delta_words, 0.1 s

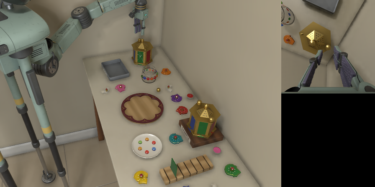R 11 816 1525, 0 100 0, -70 0 72, 33. Base. Camera 1775, 1 66 75, 100 -2 0

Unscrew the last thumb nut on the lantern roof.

R left 1 down 2 tipaway 0 B500500500
